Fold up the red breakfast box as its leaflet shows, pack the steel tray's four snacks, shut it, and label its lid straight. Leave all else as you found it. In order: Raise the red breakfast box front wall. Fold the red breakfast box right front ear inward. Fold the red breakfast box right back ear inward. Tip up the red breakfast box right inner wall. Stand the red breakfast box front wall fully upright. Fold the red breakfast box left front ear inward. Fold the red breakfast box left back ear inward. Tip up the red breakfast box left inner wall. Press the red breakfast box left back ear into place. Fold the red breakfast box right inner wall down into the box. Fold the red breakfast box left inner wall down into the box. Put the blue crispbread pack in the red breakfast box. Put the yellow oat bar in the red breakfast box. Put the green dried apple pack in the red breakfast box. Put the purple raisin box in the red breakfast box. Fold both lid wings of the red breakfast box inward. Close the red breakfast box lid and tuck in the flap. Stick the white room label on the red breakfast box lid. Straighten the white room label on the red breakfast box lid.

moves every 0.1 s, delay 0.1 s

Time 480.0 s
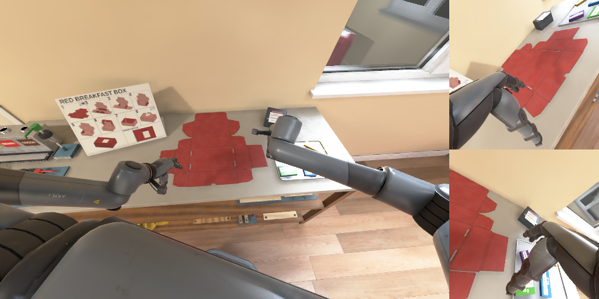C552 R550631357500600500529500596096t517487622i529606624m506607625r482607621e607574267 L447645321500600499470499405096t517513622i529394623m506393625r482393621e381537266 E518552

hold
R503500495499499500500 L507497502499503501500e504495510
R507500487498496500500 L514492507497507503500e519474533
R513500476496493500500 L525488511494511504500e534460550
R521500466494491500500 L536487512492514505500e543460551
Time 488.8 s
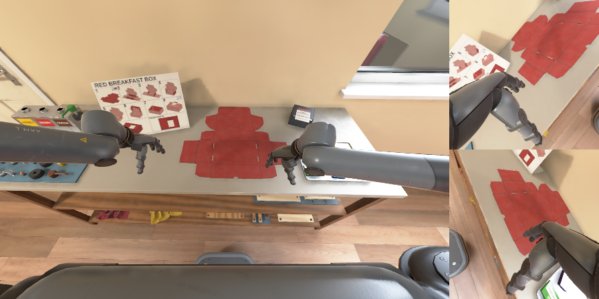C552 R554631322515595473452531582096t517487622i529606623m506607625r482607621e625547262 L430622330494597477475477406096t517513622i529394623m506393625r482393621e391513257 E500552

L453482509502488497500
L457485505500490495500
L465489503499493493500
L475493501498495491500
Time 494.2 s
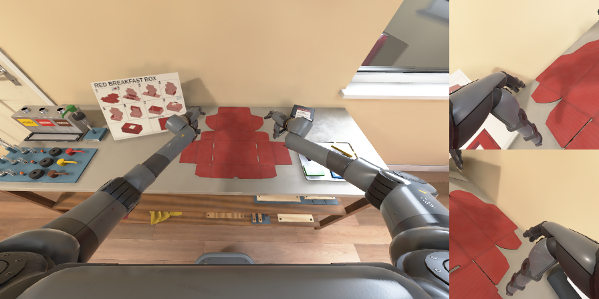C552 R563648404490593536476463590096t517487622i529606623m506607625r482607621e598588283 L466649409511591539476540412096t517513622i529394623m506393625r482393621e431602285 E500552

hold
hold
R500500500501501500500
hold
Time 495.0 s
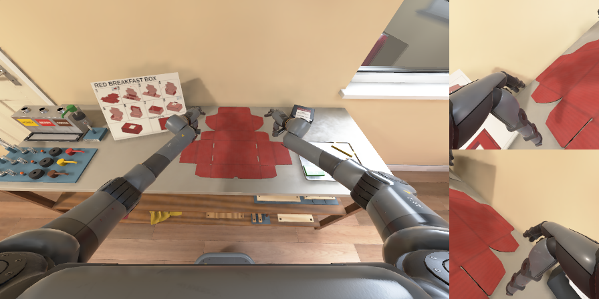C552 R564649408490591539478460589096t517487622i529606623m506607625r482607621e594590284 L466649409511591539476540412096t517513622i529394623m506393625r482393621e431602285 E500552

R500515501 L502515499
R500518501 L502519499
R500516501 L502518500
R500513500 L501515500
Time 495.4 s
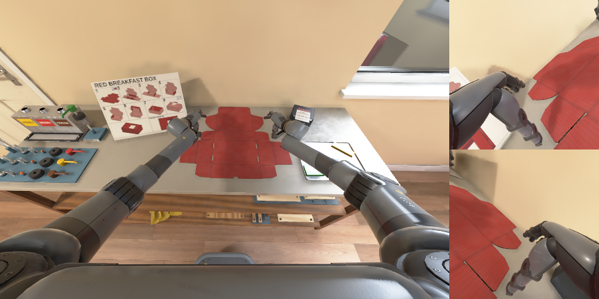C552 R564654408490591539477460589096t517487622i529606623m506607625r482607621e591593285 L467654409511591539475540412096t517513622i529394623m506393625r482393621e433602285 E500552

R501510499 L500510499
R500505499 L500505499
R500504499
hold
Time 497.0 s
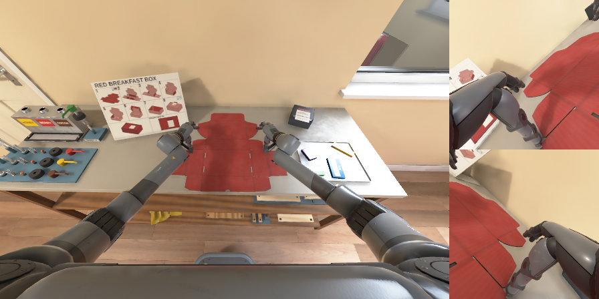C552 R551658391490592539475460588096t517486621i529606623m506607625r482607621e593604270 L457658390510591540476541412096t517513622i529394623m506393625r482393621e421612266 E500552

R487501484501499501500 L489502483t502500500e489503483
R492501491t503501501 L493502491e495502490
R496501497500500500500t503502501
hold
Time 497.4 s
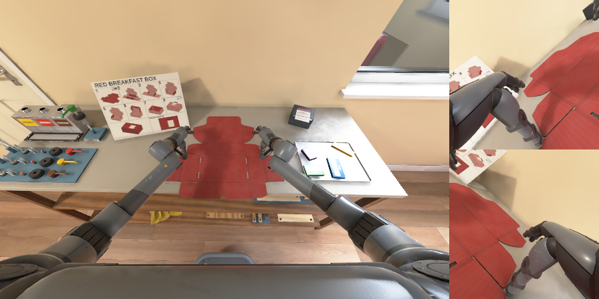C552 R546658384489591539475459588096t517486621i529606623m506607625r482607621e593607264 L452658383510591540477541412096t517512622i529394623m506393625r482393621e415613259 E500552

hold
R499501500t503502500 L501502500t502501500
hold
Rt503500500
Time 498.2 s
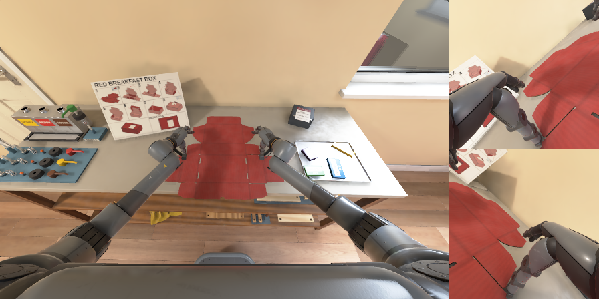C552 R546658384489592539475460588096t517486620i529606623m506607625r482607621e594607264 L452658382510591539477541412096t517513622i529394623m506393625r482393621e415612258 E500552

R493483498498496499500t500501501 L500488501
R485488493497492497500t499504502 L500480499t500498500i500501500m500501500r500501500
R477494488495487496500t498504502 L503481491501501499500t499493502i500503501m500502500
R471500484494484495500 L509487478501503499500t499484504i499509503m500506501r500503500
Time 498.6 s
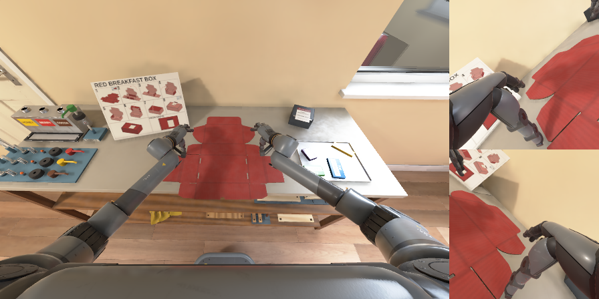C552 R542651382489593536468462587096t518484620i529606623m506607625r482607621e599601267 L452654382510591540477541412096t518513622i529394624m506393625r482393621e413612258 E500552

R470501483494484495500 L516492464502505499500t499499501i500502501m500503500r500503500
R470501483494484495500 L520495454502506499500t499500500i500502500m500503500r500504500
R470500483494484495500 L523495449503507499500t499501500i500499500m500499500r500503500
R469501483494484495500 L524495448503507499500t500499500m500501500r500501500
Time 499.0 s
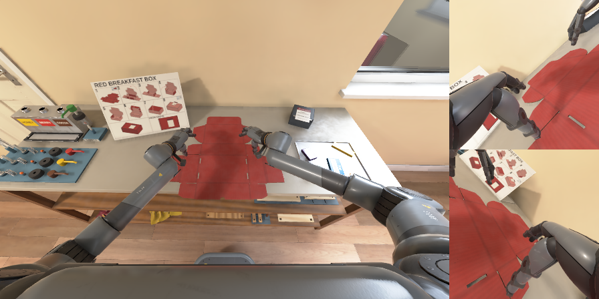C552 R529652375489596525446473580096t517487621i529606623m506607625r482607621e603590276 L458649368514590541472543414091t517506624i529399625m506398625r482397621e410613246 E500552

R469501483493484495500 L523496447503507499500t500497501i500502500r500504500
R469501484493484496500 L522496448502507499500t500487502i499508502m500505500r500505500
R468501484494484496500e486471529 L522497448502507499500t500500499i500502500m500503500r500503500
R468501483494484495500e482472528 L521499449503508498500t500501499i500502499m500504500r500505500
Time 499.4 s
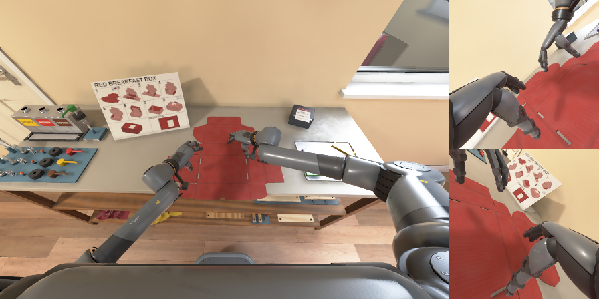C552 R516652367491599514427484566096t517487621i529606623m506607625r482607621e600579287 L469647346519588544464548420085t517502625i528402626m506399625r483401621e409614227 E500552

R469500483494484495500 L518504451504508498500t500504498m500504500r500505500
R469501483494484495500 L513509452504507497500t500499499i500504499m500504500
R473503485495486495500 L509513455505507496500t500497500m500505500r500505500
R478507488495489497500 L507517459505507497500t500496500i500505500m500505500r500505500
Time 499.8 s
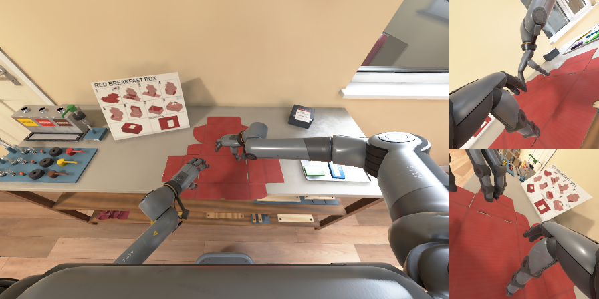C552 R503653360497600504412495547096t517487621i529606623m506607625r482607621e591569298 L477648324526585546458553427080t517502624i528405625m506404625r483407621e410610208 E500552

R487514493497494498500 L505522464504506497500t500495500i500505500m500505500
R495519498 L504526472504504497500m500505500
R499519500 L502530485503502498500i500502500m500501500
R501517500 L501528498501501499500t500487500i499508500m500504499
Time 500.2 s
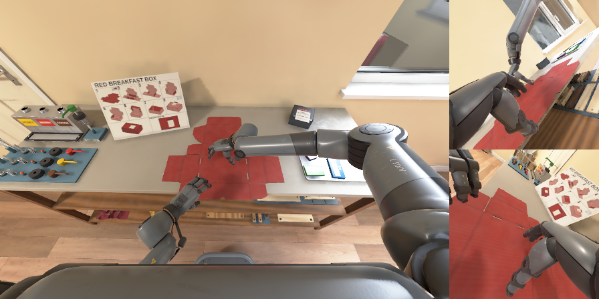C552 R497659356501600500407501538096t517487621i529606623m506607625r482607621e584569302 L479657309534580550454560435069t517496624i527411625m506410625r484411621e415606195 E500552

R501515500 L500521508t500499500i500501500m500501500
R500511500 L500512515501500499500
R501511500499500499500 L500505520
L499498520501500499500
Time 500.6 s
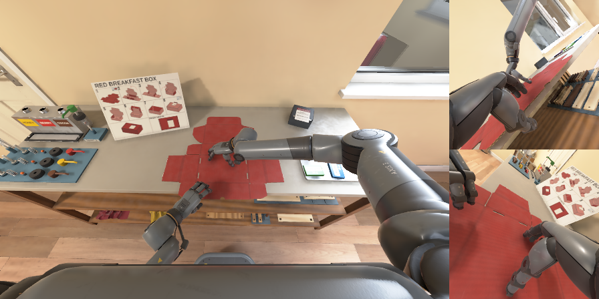C552 R496663357499600501407498538096t517487621i529606623m506606624r482607621e583572302 L480666311536578551455563436063t517492624i527414625m506412625r484411621e418610199 E500552

R501509500m500502501 L500489515502500498500i500499500
L501481509502500498500t500499500i500501500m500501500r500501500
L502476505502500499500t500499500
Rm500503502 L502474507t500499500i500501500m500500499r500504500
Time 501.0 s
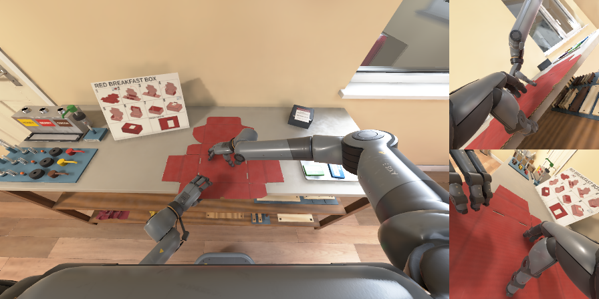C552 R496663357498600502407497537096t517487621i529606623m506606624r482607621e583573302 L480661317538576553456565438067t517496624i527412625m506412625r484411621e417611203 E500552

Rt500501501 L501473511499499500500t500490500i500504500m500502499r501506500
Rt500502501m500504501 L500475516497498501500t500479500i499510500m500505500
L500479520496496503500t501464496i499517499m500509499
Rt500503500m500505500 L501484523494495504500t501466495i499515498
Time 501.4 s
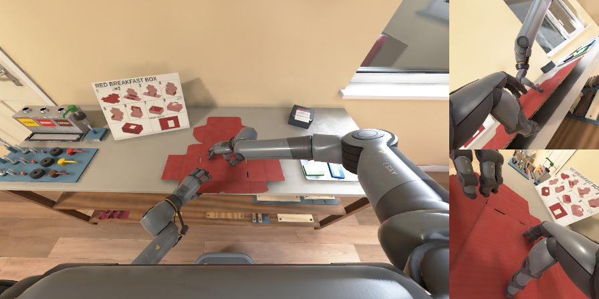C552 R496662358499600502407498538096t517486621i529606623m506605625r482607621e583572303 L480651320536577553457564437062t518494623i527417625m506414624r484417621e414610205 E500552

Rt501503500 L501489525493495504500t502472494i499511498m500506499
Rt501502500m500505500 L501492527493495504500t500510501i501493501m500499501r500505500
Rt501501500 L501495528493494504500t499514502i501492502m500502502
Rt501498499m500506500 L500499528492494505500t499508502i500495501m500503501e499508532
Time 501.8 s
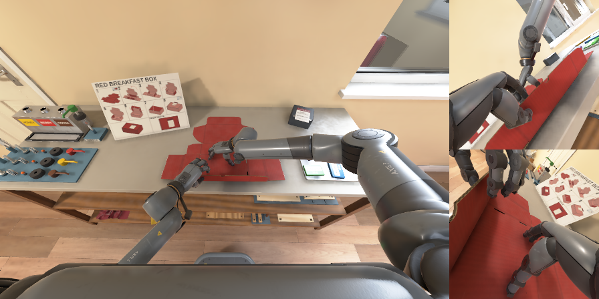C552 R496662358499600502407498538096t516487621i529606623m506606625r482607621e583572303 L480647329528583548458555428029t518472622i526431623m506422623r484419621e412613213 E500552

Rt500495498m500502500 L499503528491494505500t499499500i500501500m500505500r500505500
L498506526492495504500t499498500i500504500m500505500r500505500
Rm500498501 L498508523493495504500t499490499i500503500m500501500r501507500
Rt500499500m500496501 L499508518494496503500t499490499
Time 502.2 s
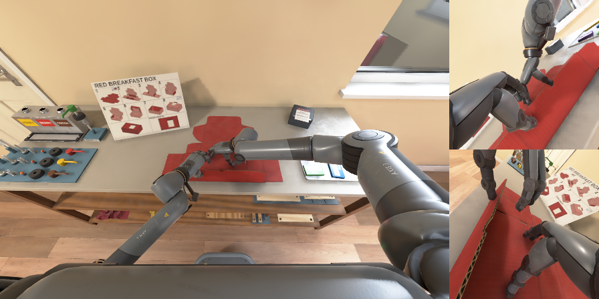C552 R496663358498600502408497538096t517484619i529606623m506613624r482607621e583573302 L479647339519590539462543418046t518488624i526426625m506425624r485425621e412616226 E500552

Rt500503502m500494502 L499505511
Rt500504503m500493502
Rm500492502
Rt500504502m500491503
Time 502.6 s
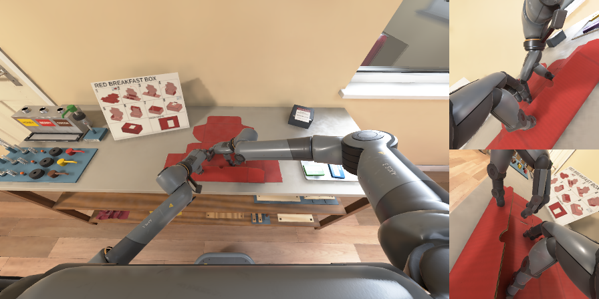C552 R496663358498600502408497538096t517484620i529606623m506613623r482607621e583573302 L479649342515593534463538415042t518485624i526428625m506425625r485430621e414617231 E500552

Rt500505502m500490503
Rm500489503
Rm500488503
Rt501505501m500487502
Rm500486502
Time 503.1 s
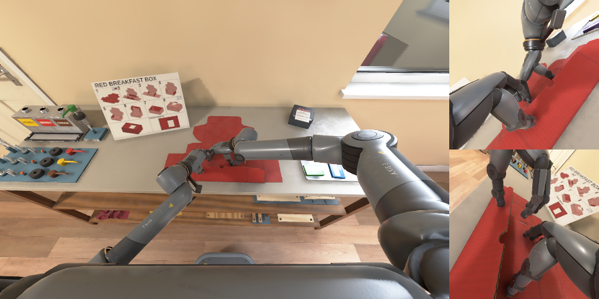C552 R496663358498600502408497538096t517486621i529606623m506612624r482607621e583573302 L479649343515593535463538415041t518484624i526428625m506425625r485430621e414617231 E500552

L501499498498498501500
Rt501504501m500486503 L503496490495495502500
L507496482494493503500t500493499i500503499m500502499r500502500
Rm500486503 L511499477494492503500t500493499m500503499
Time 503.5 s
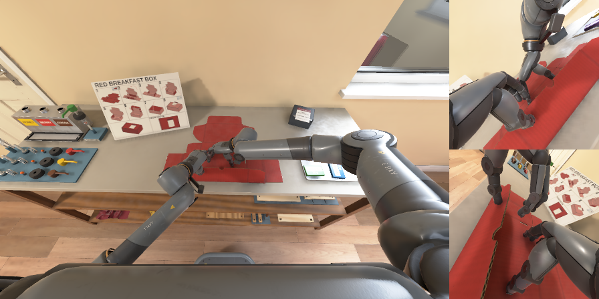C552 R496663358498600502407497538096t517488622i529606623m506609624r482607621e583573302 L480648339512594531467533412039t517482623i526428625m506425625r485430621e416617230 E500552

L513503474495491502500i500503500m500503500r500502500
Rt500502501m500485503 L514506474496491501500r500502500
L515509478496492501500t501495500i500502500m500502500r500502500
Rm500485503 L514512485496494501500t501494500i500504500m500503500r500502500
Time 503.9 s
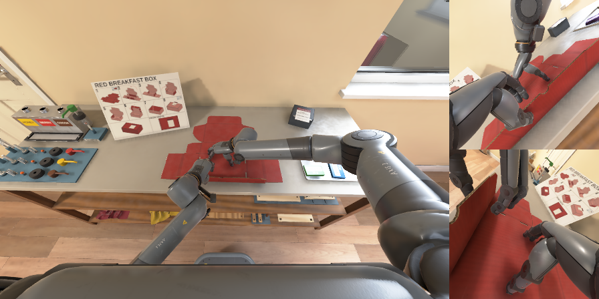C552 R496663358498600502407497538096t517488622i529606623m506609624r482607621e583573302 L485649328506596526478526406030t517476623i526431624m506428624r486433621e425620222 E500552

L512515494495497501500t500494499i500504499m500503499r500502500
Rt500501500m500485502 L511517501494499501500t500493499i500505500m500504500r500503500
R503504497e497495503 L508517506494500501500t499500501i500502501r500505500
R502495499 L505515506495500501500t500496502i499506501m500508501r500505500
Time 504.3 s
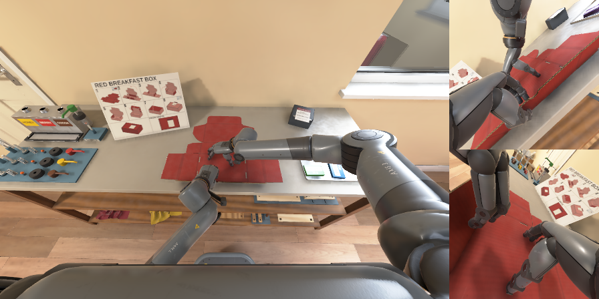C552 R496663357498600502407497538096t517488622i529606623m506607624r482607621e583573302 L490656326504598518482519403018t517469622i525436624m506432624r486435621e432622220 E500552

R501483501498501498500 L503513506495500501500t500500501i500503500m500504500r500505500
R500471503499503499500t500498500m500497501 L502511505495500501500t500497500i499506500m500504500r500505500e501502512
R504469501501506500500t500500501i500498501m500507499r500498500 L500507503496500501500t499500500i500505500m500505500r500505500
R512475495503510503500m500510499 Lt500501500r500505500
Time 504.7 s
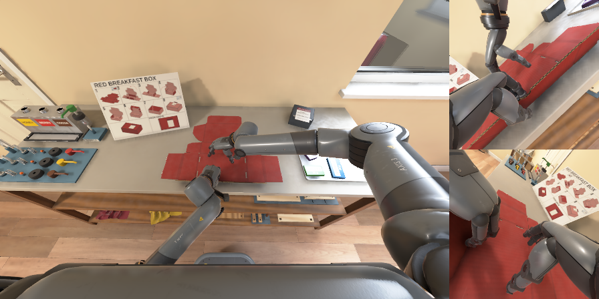C552 R496654357499600501409499540096t517488622i529606623m506595627r482607621e584568302 L491661327502599511481511402012t517468623i525440625m506437624r486442621e434623225 E500552

R520481490504513505500t500504501i500495501m500505498r500495500 Li500500499m500505500r500505500
R524485487505515506500t500504501m500502499 Lm500505500r500505500
R525487486506516506500t500506501i500495500m500497499r500496500 Lm500505500
R525489485506516506500t500505502i500497501m500500499r500497500 Lm500505500
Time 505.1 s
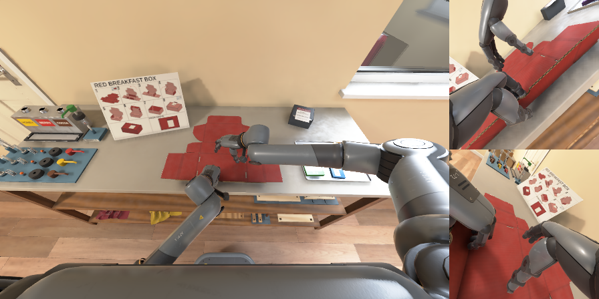C552 R503647354494600507417491555094t517491623i529601625m506601625r482602621e598571293 L491662327502599510481510402011t517469623i525441625m506443625r487447621e433623226 E500552

R525489485506516506500t500515503i499492502m500497500r500495500 Lt501485496i499507498m500503498r500499500
R526489485507516506500t500502500i500497500m500496500 Lt503471488i499515494m500506495
R526489485507516506500m500494500r500495500 Lt505462481i498521491m500510494r500499500
R526489485506516506500i500500499m500495500r500496500 Lt504471485i498520491m500511494
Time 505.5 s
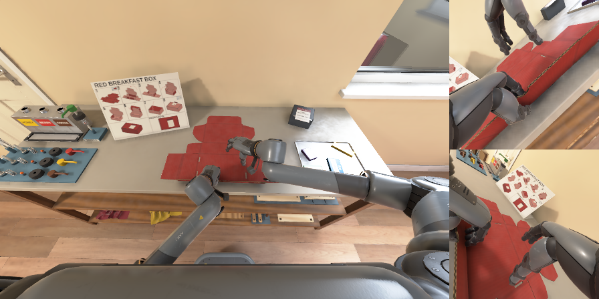C552 R515641348487597520436477573080t517500625i528594626m506598624r483597621e611580276 L491662327502599510481510402000t517460621i524444623m506445624r487447621e433623226 E500552

R525490483506516506500t500503499i500497499m500495500r500495500 Li498521490m500512494r500501500
R526493479506516505500t500506499i500496500m500495500r500495500
R525498473506516505500t500509500i500496500m500495500r500495500
R524504466505515504500t500503500i499495500m500495500r500495500e506511448 Lt504472485
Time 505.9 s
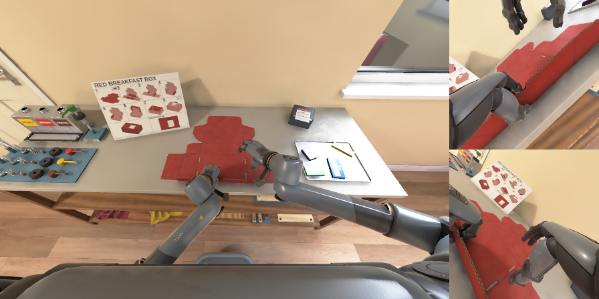C552 R526636340485594532458465584073t517502624i528592625m506591624r483591621e617587256 L491662327502599510482511402000t517459621i524444624m506446624r487448621e433623226 E500552

R523510460504514502500t500503500m500495500r500495500e504507446
R522514455504513501500t500503500i500495500m500495500r500495500e501505443
R521516453504512500500t500508500i500495500m500495500r500495500e498501442
R521516453503512500500t500503500i500495500m500495500r500495500e496496445
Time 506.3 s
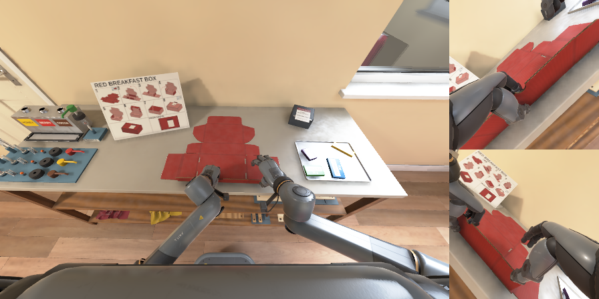C552 R536640323489591540477458588063t517506624i527586625m506586624r484585621e619590233 L491662327502599510482511402000t517459621i524444624m506446624r487448621e433623226 E500552

R518514460502511501500t500503500i500495500m500495500r500495500e496493455
R513511471502508501500t500503500i500495500m500496500
R507507483501504500500
R503504493t500503500
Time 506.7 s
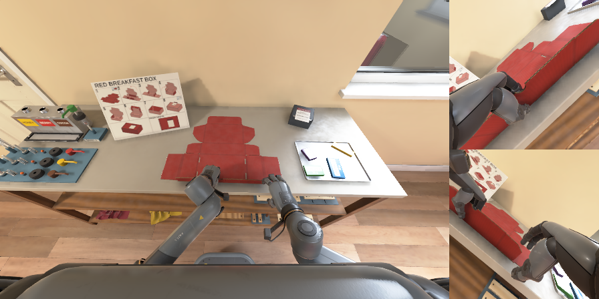C552 R544645309494589545489455588053t517511624i527580625m506580624r484580621e617588214 L491662328502599510482511402000t517459621i524444624m506446624r487448621e433623226 E500552

R501502498t500503500i500498500m500499500
Rt500513498i499492499m500495499
Rt500501500i500499500m500499500 Lt504473486i498521490
R500505501497501499500m500501500 L500503500
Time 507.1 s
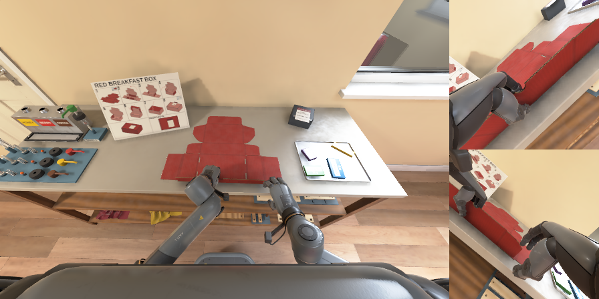C552 R544646308495589545490455589041t517519623i526575624m506577624r484580621e617587212 L491662327502599510482511402000t517459621i524444624m506446624r487448621e434623226 E500552

R499513502492501499500t500494500i500505500 L500506500
R499520504487501499500t500495500i500505500m500504500r500502500 L500508500
R499524506484500498500t500495500i500505500m500504500r500503500 L500508500
R499520511485500498500t500495500i500505500m500505500r500504500
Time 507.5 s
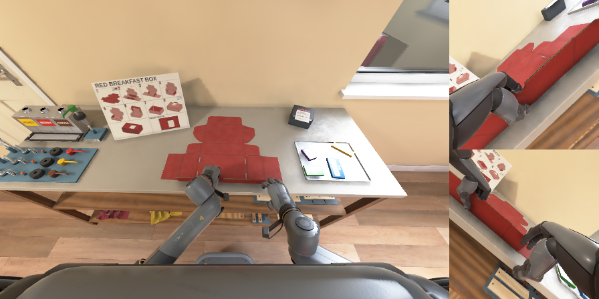C552 R544652309496595533490467594050t517513624i527580624m506580624r484580621e617590216 L491662328502599511482512402000t517459621i524445624m506447623r487448621e434623227 E500552

R499509519488500499500r500503500
R499499525492500499500t500497500i500503500m500503500r500503500e502504531
R497494528495500499500e500504532
R493493529496499500500t500499500
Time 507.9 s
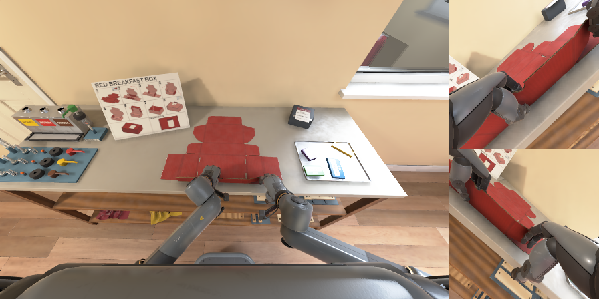C552 R543655316498598517489482598059t517509624i527584625m506584624r484584621e616594228 L491662328502599511482512402000t517459621i524445624m506447623r487448621e434623226 E500552

R488493527497497500500 Li498522489m500512494r500501499
R482493524499494500500
R478494520499490500500
R476496515500487500500 Lt504474487r500506497
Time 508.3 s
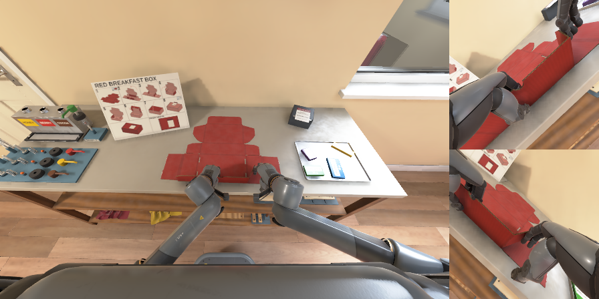C552 R537653326498599514483486598059t517509624i527584625m506585624r484585621e614597240 L491662328502599511482512402000t517459621i524444624m506447624r487448621e434623226 E500552

R474499508500484500500i500502500
R475502500500485500500
R479503495500488500500
R484503492500490500500 Lr500503499
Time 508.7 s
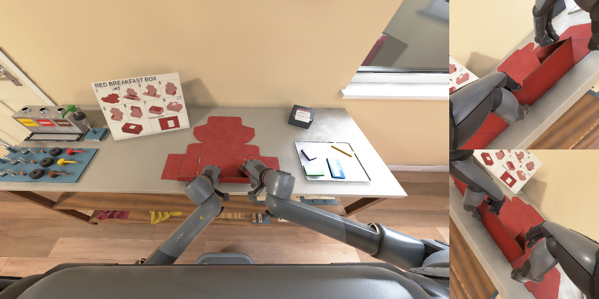C552 R526652328495599513462486592060t517509624i527585625m506585624r484585621e612597248 L491662328502599511481512402000t517459621i524445624m506447623r487449620e434623226 E500552

R487503491499492501500
R493500498
R503495509499500500500
R512489517498503499500e506488513 Lr500504498
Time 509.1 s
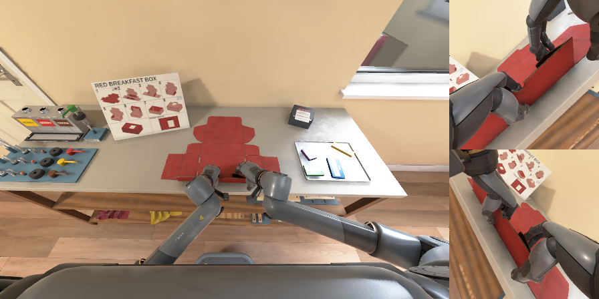C552 R522653326494599512455487588060t517509624i527586625m506585624r484585621e612597250 L491662328502599512481512402000t517459621i524445624m506447623r487449620e434623227 E500552

R516483520
R519476517499499500500i500499500
R521468511501493501500
R520468512503489502500t500502500r500499500
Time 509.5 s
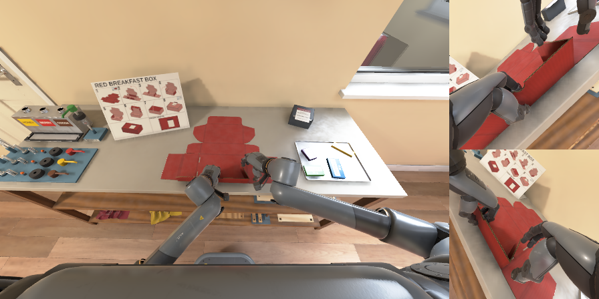C552 R528646333495599510456488589061t517509624i527586625m506585624r484585621e616590255 L491662328502599511481512402000t517459621i524445623m506447623r487450620e434623226 E500552

R518475521505488504500t500507500i500496500m500498500
R516484534507487506500t500502500i500499500m500499500r500497500
R515490544508487507500t500512499i499493500m500496500r500498500
R514493548508487507500t499500500i500498500m500498500r500498500
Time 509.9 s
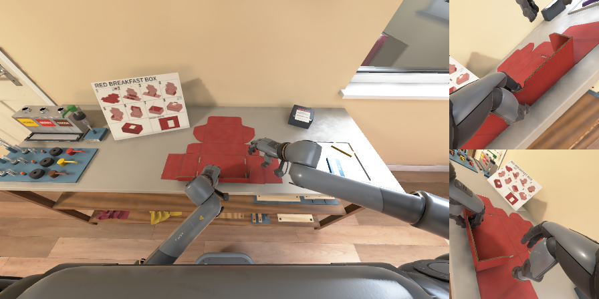C552 R537634344485597517440477577055t517513624i527583625m506584624r484583621e623575257 L491662328502599512481512402000t517459621i524445623m506447623r487450620e434623227 E500552

R512495545508488507500t500505500i500496500r500498500
R511495540508489507500t500496500i500499500m500498500r500498500
R508497531506492506500i500499500r500498500
R507496524504496504500t500497500i500501500
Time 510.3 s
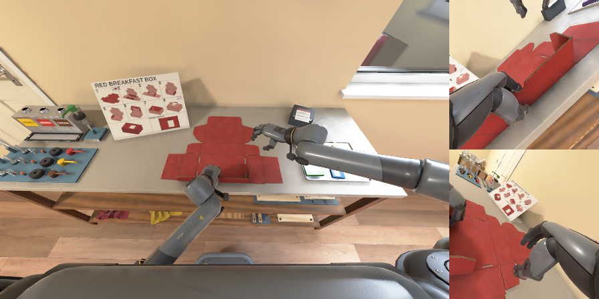C552 R541632362472593525431463562048t517516623i526579625m506581624r484581621e621563269 L491662328502599512481512402000t517459621i524445623m506447623r487450620e434623226 E500552

R505498513502498501500i500501500
hold
hold
Lt504474487i498522488
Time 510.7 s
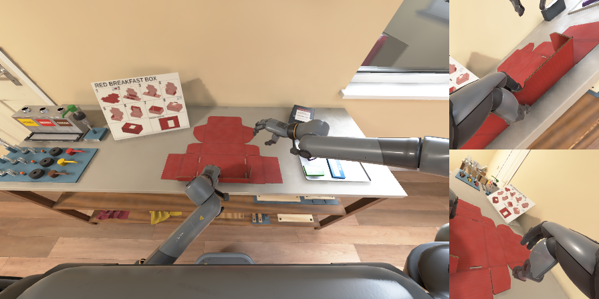C552 R542631367469591526430459558051t517513623i527580625m506580624r484580621e618551278 L491662328502599512481512402000t517459621i524445623m506447623r487450620e434623226 E500552

hold
hold
R499501501
R499501502
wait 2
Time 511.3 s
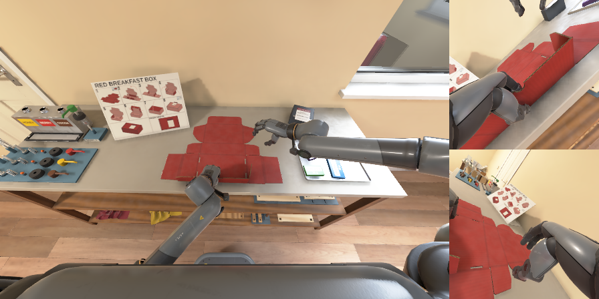C552 R542631367469591526430460558051t517513623i527580625m506580624r484580621e618552278 L491662328502599512481512402000t517459621i524445623m506447623r487450620e434623226 E500552

hold
L500501500497500500500
R501502502500500501500r500499500 L500493501495500500500
R505507507502497504500t500505500i500498500m500499500 L500483503495500501500
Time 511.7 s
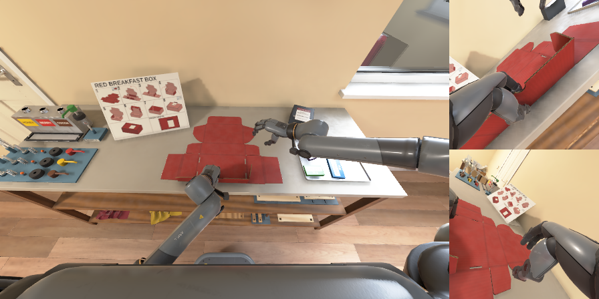C552 R542631367469591526430460558051t517513623i527580625m506580624r484580621e617552278 L491662328502600509482509402000t517460621i524445623m506447624r487450620e434623227 E500552

R510513513504494506500t500502500m500498500r500498500 L501475504495500501500
R516518520506492508500t500506500i500497500 L501474503494500500500
R518525522507490510500t501512498i499493499m500496499r500498500 L501475503494500500500
R515529518506490510500t500501500i500499500m500499500 L500479503495500500500e498500519
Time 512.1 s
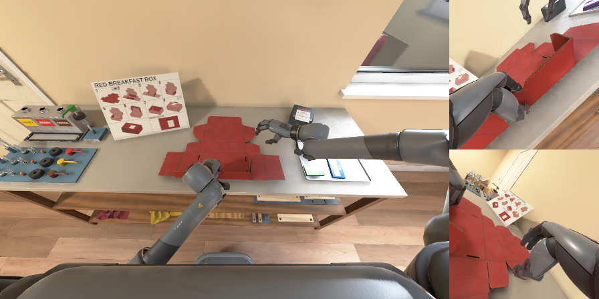C552 R547637373458586529429449549044t517517624i526578625m506579624r485579621e612550286 L491652329502600501482501402000t517460621i524445623m506447624r487450620e436623232 E500552

R510532512505493508500t500496500 L500483503496500500500e495499518
R504532507504496506500 L499491501t504474488i498522488m500511493
R500531503503498504500
R495526501502499503500
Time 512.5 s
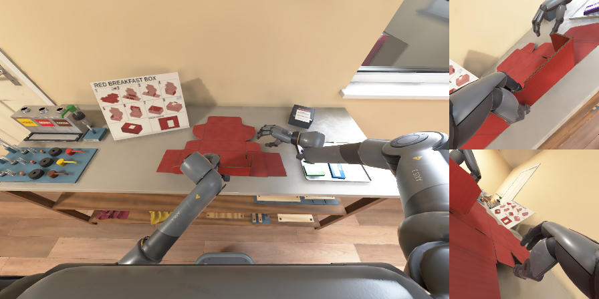C552 R549650378445579529431438538044t517517623i526577625m506578624r485578621e601566293 L491646329502600497482497402000t517460621i524445623m506448623r487450620e435623237 E500552

R491519502502499502500 L501500500
R485511503
R481504504
R481499504e494497505
